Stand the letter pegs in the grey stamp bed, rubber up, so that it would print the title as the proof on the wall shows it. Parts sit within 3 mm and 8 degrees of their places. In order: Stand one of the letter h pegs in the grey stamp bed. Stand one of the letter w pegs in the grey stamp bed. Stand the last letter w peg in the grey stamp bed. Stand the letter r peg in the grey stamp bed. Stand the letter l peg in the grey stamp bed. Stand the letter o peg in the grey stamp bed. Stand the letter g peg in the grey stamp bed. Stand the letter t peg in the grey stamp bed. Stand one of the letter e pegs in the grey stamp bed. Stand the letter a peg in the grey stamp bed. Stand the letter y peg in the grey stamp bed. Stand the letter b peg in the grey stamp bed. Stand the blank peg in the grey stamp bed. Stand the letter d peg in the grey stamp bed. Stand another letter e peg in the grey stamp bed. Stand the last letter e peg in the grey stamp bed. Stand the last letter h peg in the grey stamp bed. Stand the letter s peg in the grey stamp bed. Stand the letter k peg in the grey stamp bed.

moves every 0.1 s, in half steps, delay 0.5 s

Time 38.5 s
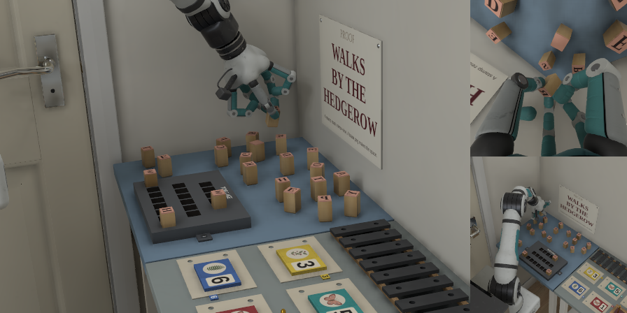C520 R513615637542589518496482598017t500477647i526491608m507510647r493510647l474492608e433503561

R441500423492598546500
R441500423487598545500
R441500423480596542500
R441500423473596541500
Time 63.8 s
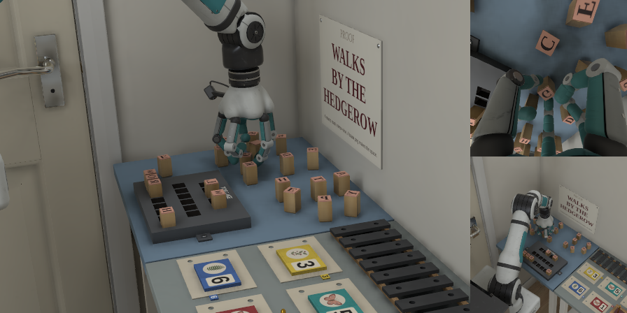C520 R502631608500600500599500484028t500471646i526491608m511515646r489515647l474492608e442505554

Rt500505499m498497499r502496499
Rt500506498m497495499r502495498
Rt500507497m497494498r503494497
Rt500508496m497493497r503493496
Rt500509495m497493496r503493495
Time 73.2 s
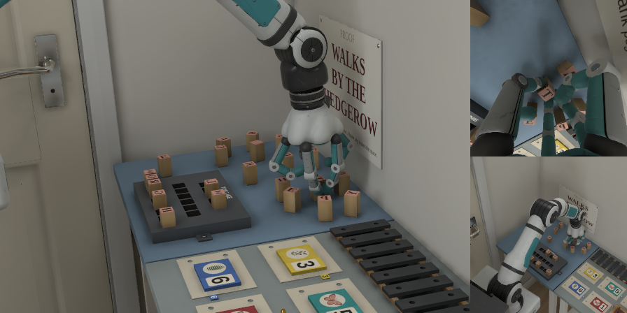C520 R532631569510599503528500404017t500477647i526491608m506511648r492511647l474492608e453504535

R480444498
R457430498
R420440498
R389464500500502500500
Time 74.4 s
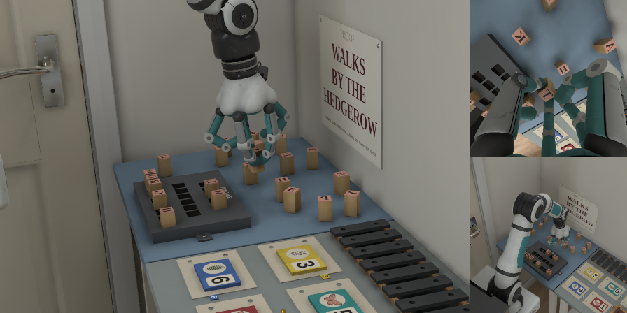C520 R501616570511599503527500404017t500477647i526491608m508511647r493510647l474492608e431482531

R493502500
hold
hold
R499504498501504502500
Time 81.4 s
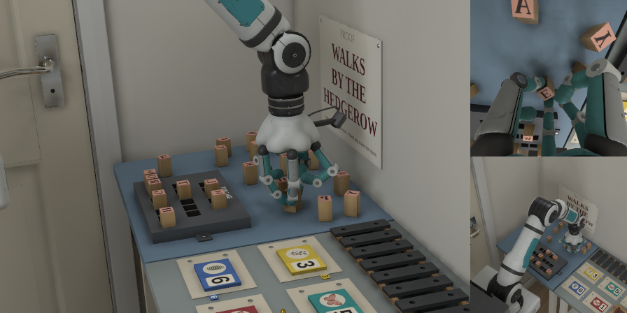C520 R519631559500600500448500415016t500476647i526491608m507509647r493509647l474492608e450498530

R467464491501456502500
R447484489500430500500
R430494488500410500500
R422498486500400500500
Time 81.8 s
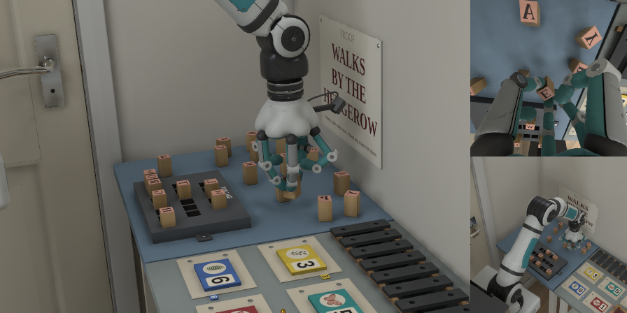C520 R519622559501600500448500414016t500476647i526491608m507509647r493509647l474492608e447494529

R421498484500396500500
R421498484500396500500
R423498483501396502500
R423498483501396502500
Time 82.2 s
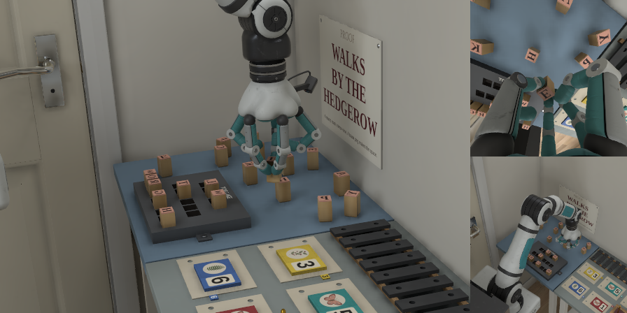C520 R510616557500600500487500401016t500476647i526491608m507509647r493509647l474492608e440487527

R421498484500396500500
R422498486500398500500
R426500485500402500500
R438506485501416502500
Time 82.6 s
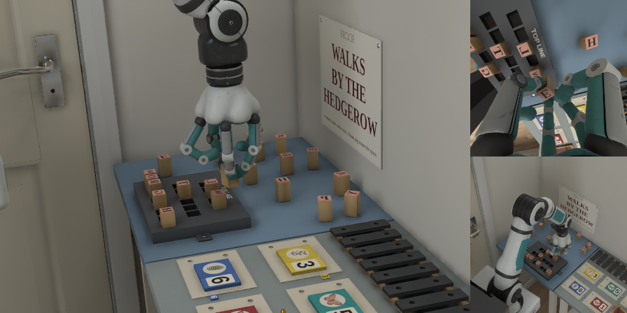C520 R492615554500600500561500420016t500476647i526491608m507509647r493509647l474492608e430479524

R453510488501438502500
R475510494500466500500
R491508496500488500500
hold
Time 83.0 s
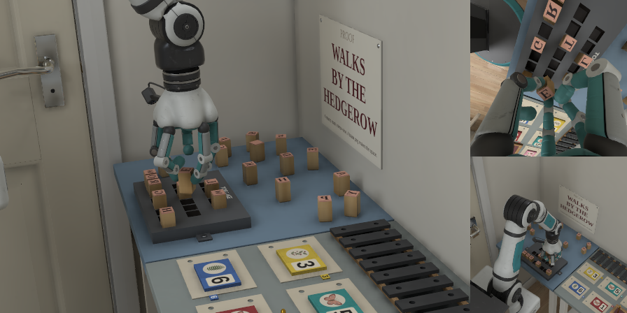C520 R475615551500600501599500486016t500476647i526491608m507509647r493509647l474492608e420474521

R499500498
hold
hold
R499504498
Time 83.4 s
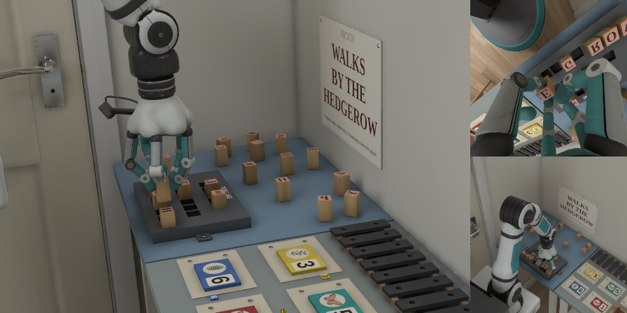C520 R467617550500600501597500524016t500476647i526491608m507509647r493509647l474492608e415472520

R500510500
R500518500497500499500
R499524498
R499526498
R501524497
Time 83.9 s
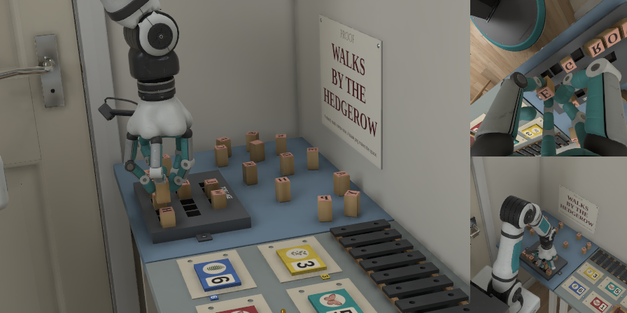C520 R467618550500600501597500525016t500476647i526491608m507509647r493509647l474492608e415472520

R501522497
R499518498
R498514497
R498510497
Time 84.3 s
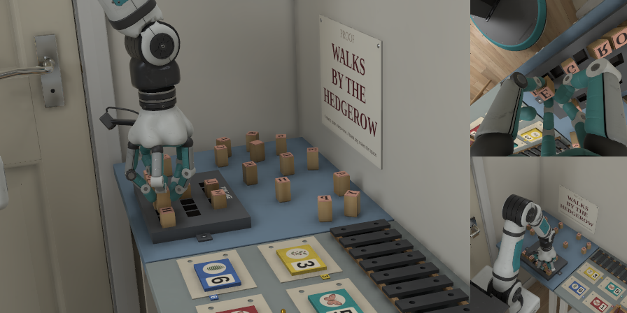C520 R467623550500600499597500525016t500476647i526491608m507509647r493509647l474492608e419474523

R499506498
hold
hold
hold
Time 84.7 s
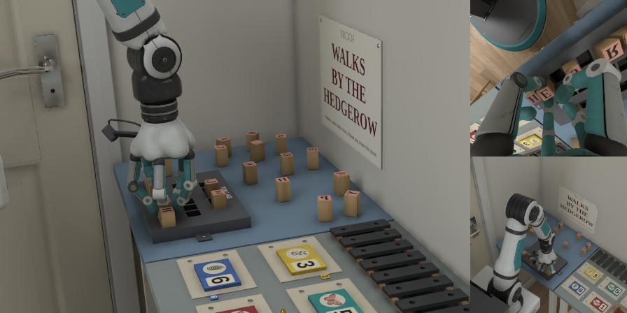C520 R467628550500600499597500525016t500476647i526491608m507509647r493509647l474492608e423476525

Rt500486499m504506500r496506500
Rt500489497
Rt500490496m504506500r496506500
Rt500495500m504506501r496506500
Rt500499503m502503500r498503500
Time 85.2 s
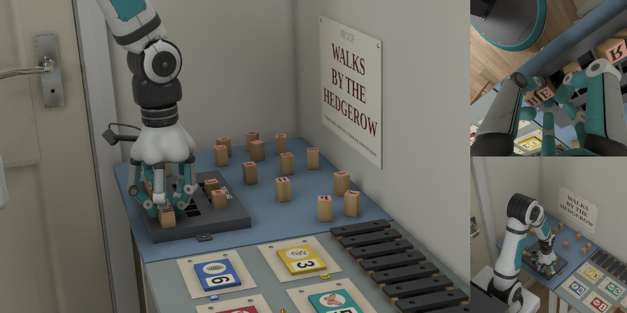C520 R467629550500600500597500525016t500476647i526491608m507509647r493509647l474492608e424477526

Rt500501503
hold
hold
hold
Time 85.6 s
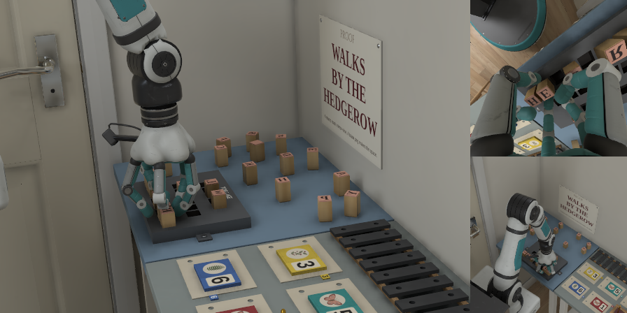C520 R467629550500600500597500525031t500465644i526491608m510514646r490514646l474492608e424477526

R499486498
R499472498
R501462497
R509460499
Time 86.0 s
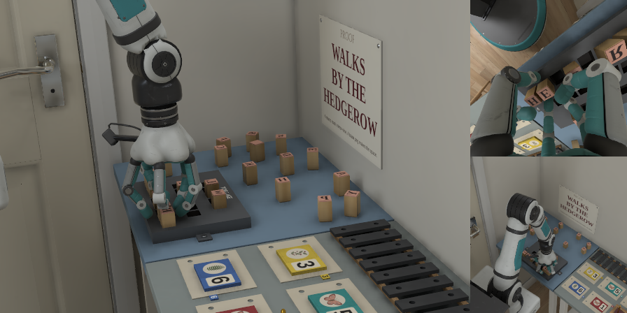C520 R467629550500600500597500525036t500465646i526491608m512517646r488517646l474492608e424477526

R538474510
R571490523502500499500
R601500533501500495500
R620500538502500487500
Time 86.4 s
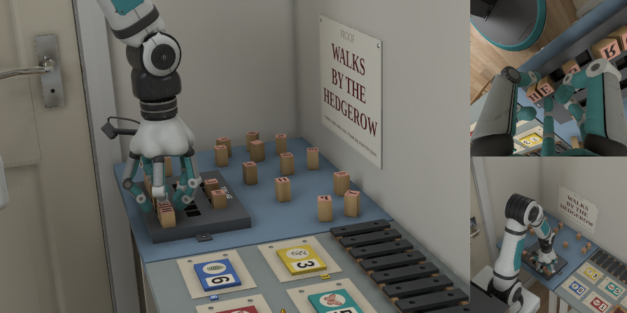C520 R467625550500600500597500525036t500465646i526491608m512517646r488517646l474492608e422476525

R628498541503498477500
R628498541503496470500
R627498542503496466500
R626498544503496466500
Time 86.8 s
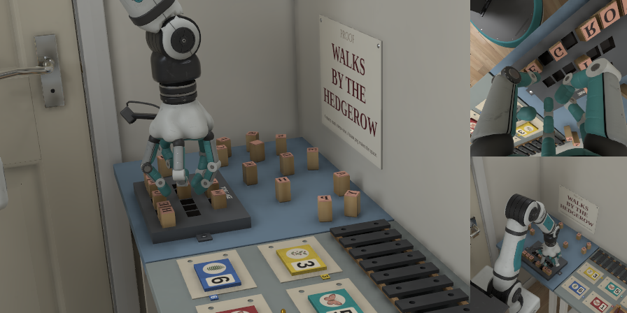C520 R478621554501600500597499525036t500465646i526491608m512517646r488517646l474492608e423476524

R626498544503496466500
R625500543503496466500
R605504536503498470500
R578508526503498477500
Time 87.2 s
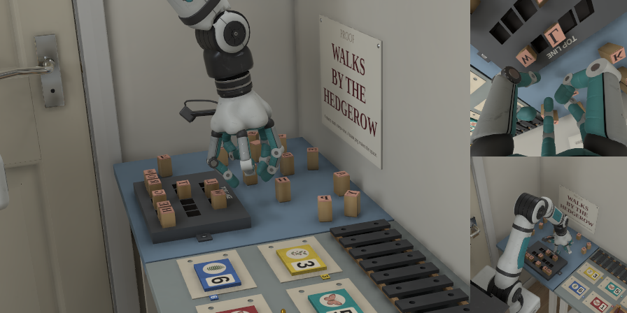C520 R507621563517598502595483526036t500465646i526491608m512517646r488517646l474492608e434483529

R543508514503498485500
R515504503
R502500499
Rr501501501
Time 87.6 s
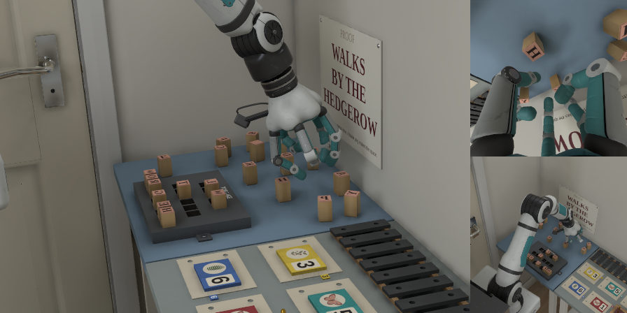C520 R535622573540592504587461529036t500465646i526491608m512517646r488517646l474492608e443493534

hold
Rr501502502
R499500498m499499501r501503502
R497508499r501504501
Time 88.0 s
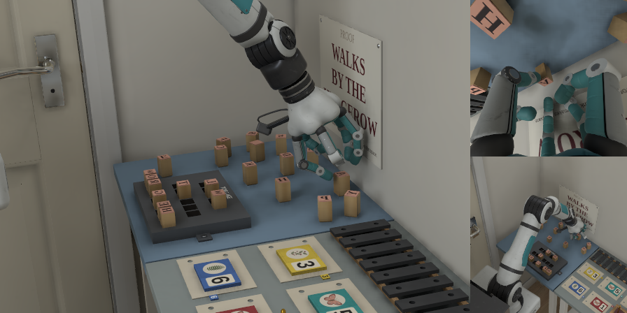C520 R543623575548588505584453529035t500465646i526491608m512517646r488516646l474492608e447498537

R497516499498498501500
R500522500r500503499
R500518500r498502498
R499510498r496502499
Rr495502500
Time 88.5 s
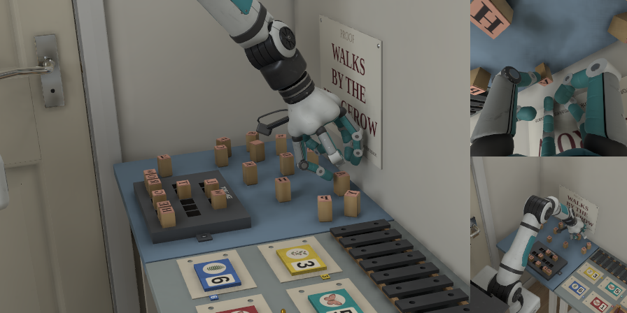C520 R543623575548588505583453529035t500465646i526491608m512517646r488516648l474492608e448499537

Rr495503502
R499500498r496503503
R499504498r500501503
R501510497r504499502
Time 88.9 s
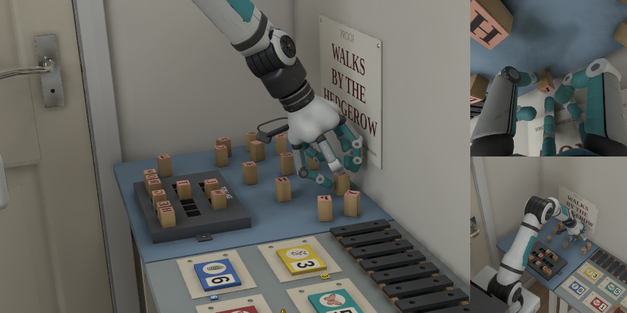C520 R543628576547588505583453530034t500465646i526491608m512516647r490516646l474492608e449501538

R501510497r507500501
R498506497r508500500
Rr506501499
Rr500501499
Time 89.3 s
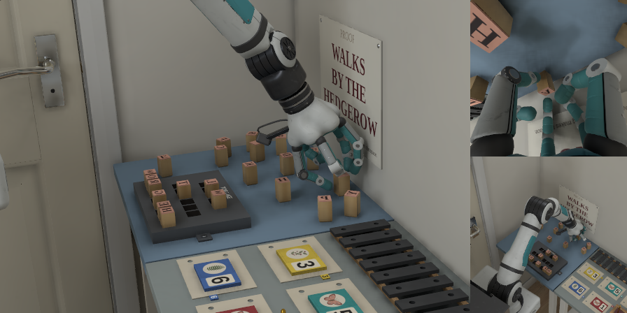C520 R543628576548588505583453530035t500465646i526491608m512516647r486516646l474492608e449501538

Rr496500499
R499498498r495500500
Rt500513500m496494499r501494500
Rr503493500
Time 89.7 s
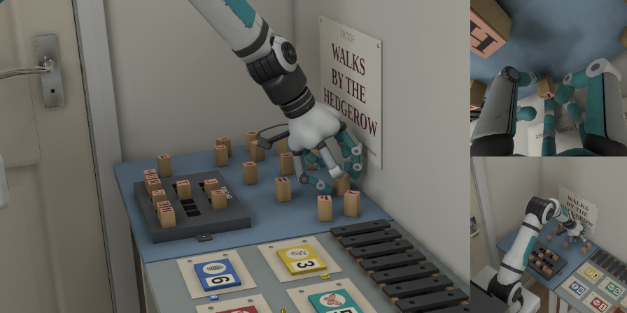C520 R543630576548588505583453530033t500465646i526491608m512516647r491516648l474492608e450502538

Rr503495500
Rt500504500
Rt500505499m497496500r502496499
Rt500507499m496495499r502494498
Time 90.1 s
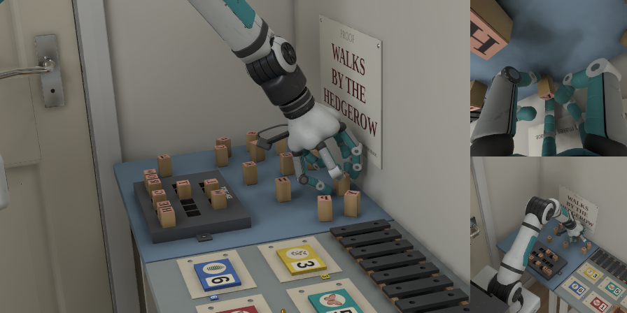C520 R543630576547588505583453530034t500465646i526491608m512516647r490516646l474492608e450502538

Rt500508498m496493498r503493497
Rt500509497m496492496r503492495
Rt500510495m496492495r504491494
Rt500511493m498493495
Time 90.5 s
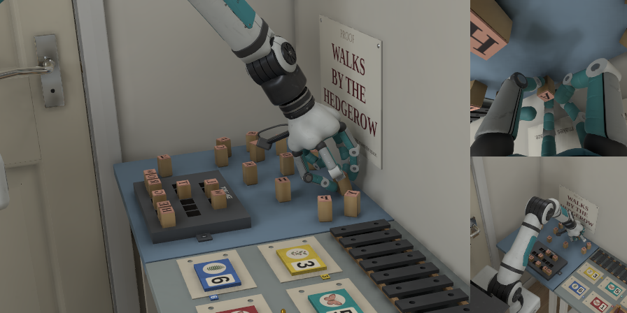C520 R543630576547588505583453530020t500476647i526491608m508512647r492512648l474492608e450502539

hold
hold
hold
R499482498
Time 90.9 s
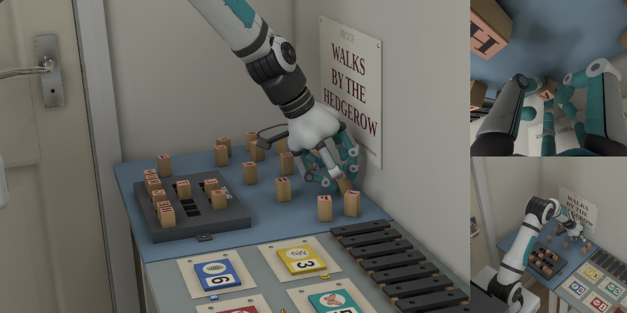C520 R543630576547588505583453530017t500476648i526491608m507510648r492510647l474492608e450502539

R496464498
R480440493499500503500
R459422489499502505500
R421428484498504513500
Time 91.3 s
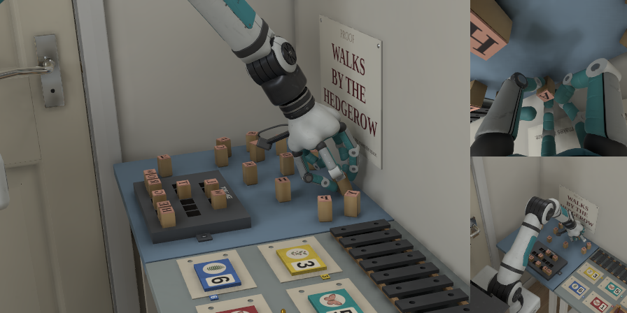C520 R543630576547588505583453530016t500476647i526491608m507510647r493510646l474492608e450502539

R386448476496506521500
R371472474495506524500
R365490472494506525500
R365502472494508525500
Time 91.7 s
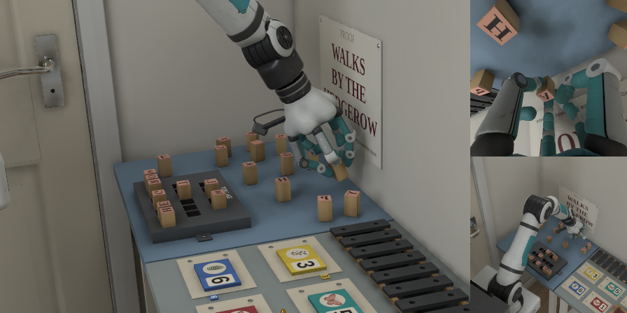C520 R540621575546589504584455530016t500476647i526491608m507510647r493510646l474492608e447498537

R371508474493508523500
R395520479495506519500
R425530484496504514500
R462528490498502508500
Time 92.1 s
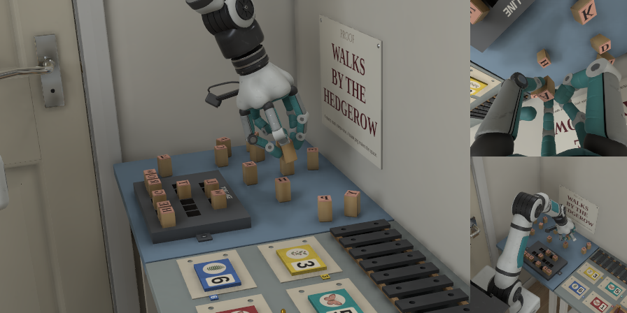C520 R516612570534594500591468527016t500476647i526491608m507510647r493510646l474492608e433484532

R486516496
R499506498
hold
hold
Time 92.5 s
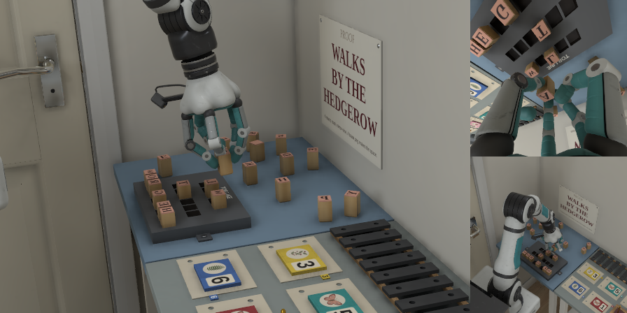C520 R490615566520598495595482524016t500476647i526491608m507510647r493510646l474492608e423477529

R498498497
R498500497498500501500
R499504498498498504500
R499510503498498504500
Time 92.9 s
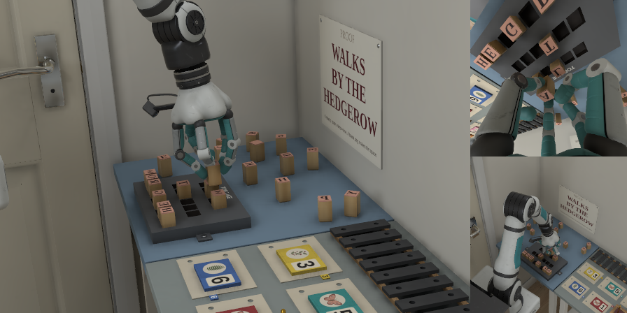C520 R488618565517598494596484523016t500476647i526491608m507510647r493510646l474492608e423478531

R500520500497500502500
R499526498497500502500
R499526498
R499524498
R498522497
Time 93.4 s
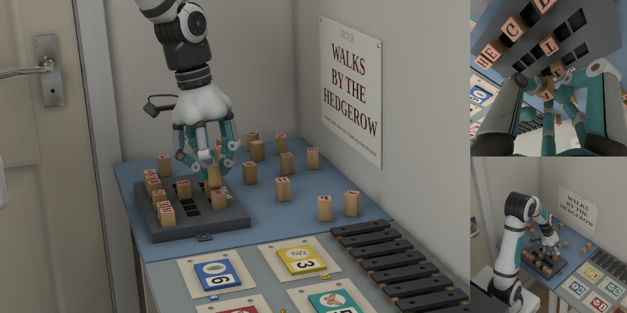C520 R487619565516599493596486524016t500476647i526491608m507510647r493510646l474492608e424479531

R499518498
R499514498
R499512498
hold
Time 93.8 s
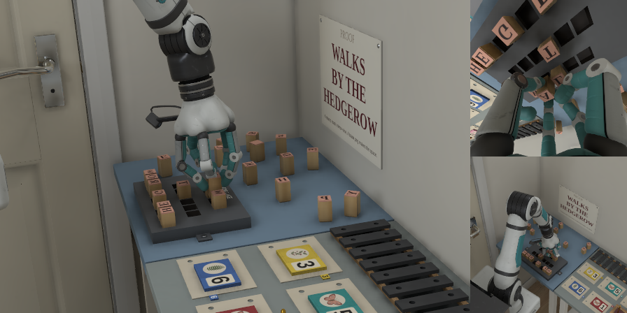C520 R487625565514599491596488524016t500476647i526491608m507510647r493510646l474492608e428482534

R498500497t500501500m500499500r500500501
Rt500502500
Rt500503500
Rt500494500m501501500r498501500
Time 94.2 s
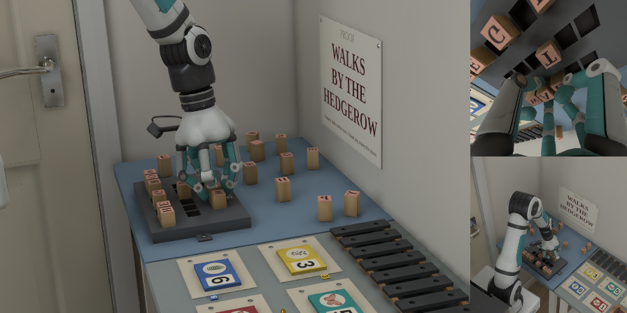C520 R487629566514599491596488525016t500476647i526491608m507510647r493510646l474492608e430484536

Rt500488499m502502499r497502499
Rt500489497m504503499r496503500
Rt500486498m502502500r499502500
Rt500491500m500500501r501500500
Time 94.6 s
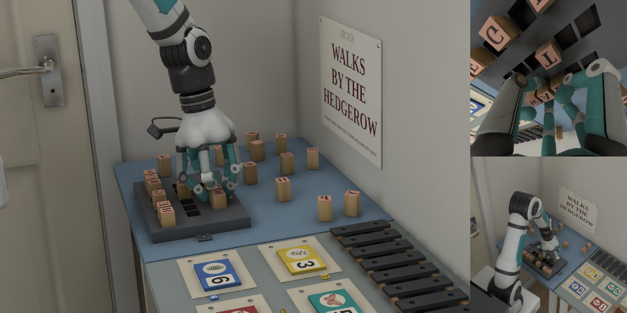C520 R487629566514599491596488525019t500477647i526491608m508511648r493512648l474492608e431484536

Rt500498502
Rt500504503
Rt500504503m499499500
hold
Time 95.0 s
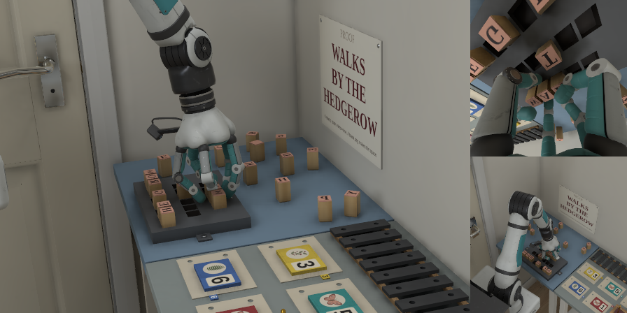C520 R487630565514599491596488525029t500467645i526491608m510513647r490514648l474492608e431484536

hold
hold
R502490499
R505476497
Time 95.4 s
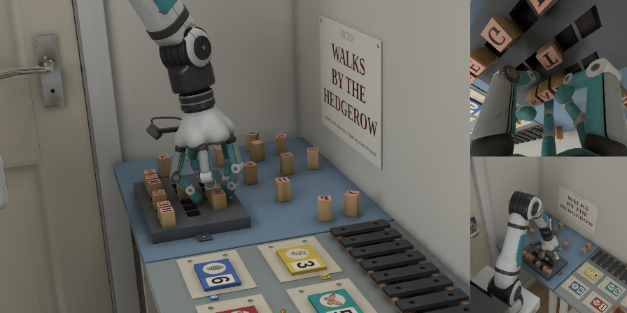C520 R487629565514599491596489525030t500464646i526491608m510513648r491514647l474492608e431484536

R522456494m500501499
R546444487502498499500m501501499r499501500
R584460481502492499500m501502499
R611482476501482497500r499501499
R615496474501462495500m501501500
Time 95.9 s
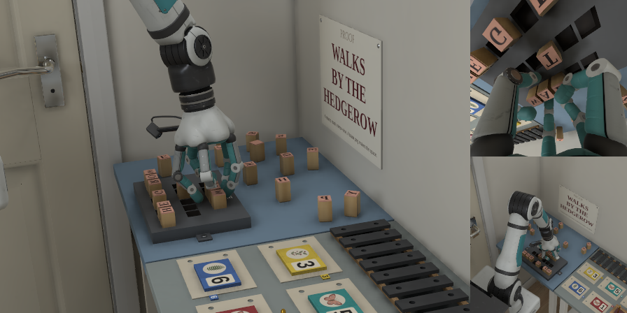C520 R487628565514599491596489524028t500466647i526491608m509513648r491513647l474492608e430484536

R606498475505446492500
R597498475504440491500
R589498478502440487500r499500500
R586500480501440486500
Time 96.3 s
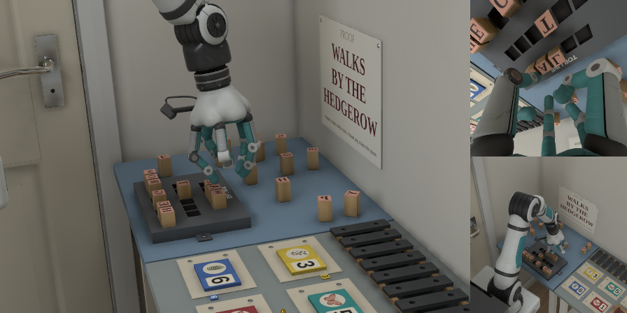C520 R498619563515599492595488527029t500466648i526491608m509513647r491514647l474492608e430482532

R583506479501442486500
R578516482500446484500
R561520485499458487500
R530516492500478493500
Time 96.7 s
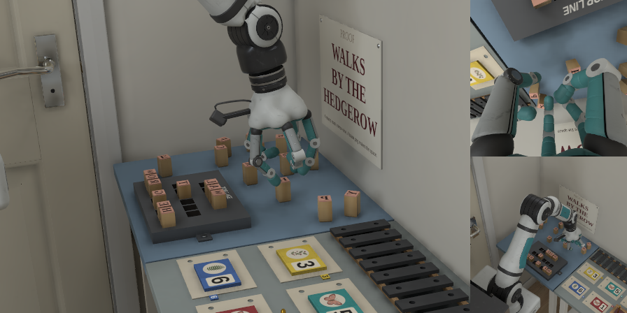C520 R522619558520598501579483558031t500466648i526491608m510514647r490514646l474492608e441488528

R505508497
hold
hold
R499498498
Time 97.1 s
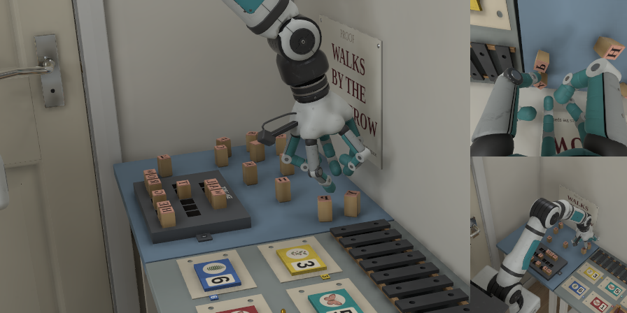C520 R541621555527595512546476586031t500466648i526491608m510514647r489514646l474492608e449495524

hold
Rt500502499
Rt500503499
hold
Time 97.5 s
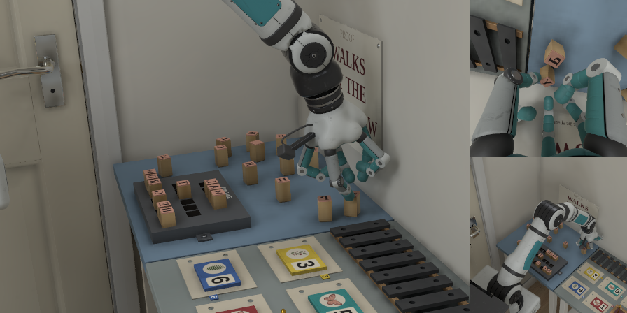C520 R545624554529595515536475590031t500466648i526491608m510514647r489514646l474492608e452498523

hold
Rt500501500
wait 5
R498506497
R496514498498502501500
R496520498
R496522498
R498520497
R499514498
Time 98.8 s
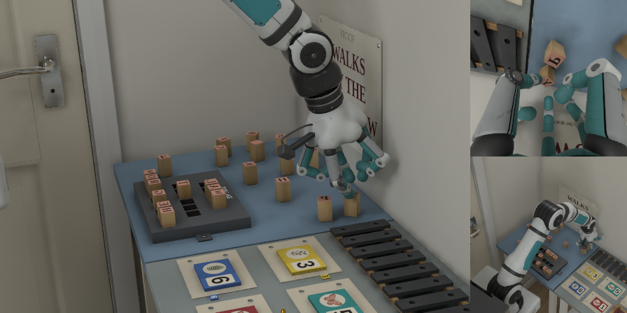C520 R545624554529595514536475590029t500469647i526491608m510514647r489514646l474492608e452498523

hold
hold
R499498498
hold
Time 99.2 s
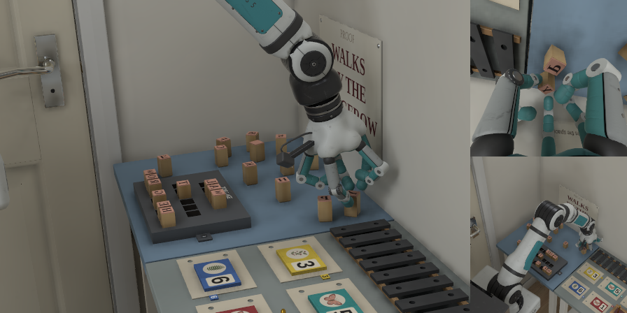C520 R544628554529595513537476590029t500469647i526491608m510514647r489514646l474492608e454500524

Rt500508500m497495500r504495500
hold
Rm497496500r503496500
Rt500504499
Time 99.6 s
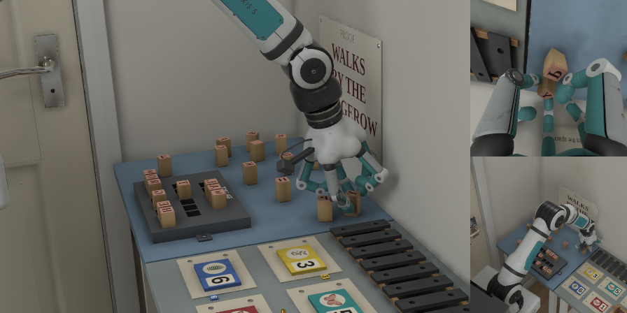C520 R544630554529595513537476590029t500469647i526491608m510514647r489514646l474492608e454501524

Rt500506499m497497499r502496499
Rt500508498m497495498r503495498
Rt500510497m497494497r504493497
Rt500510496m497492495r504492496
Rt500511494r504491494
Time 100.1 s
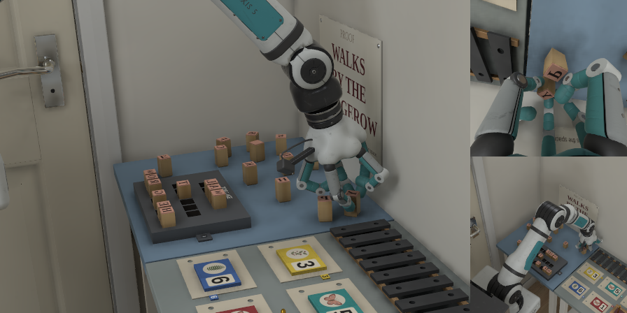C520 R544630554529595513537476590019t500475647i526491608m508511647r492511647l474492608e455501524

hold
hold
R499486498
R499472498
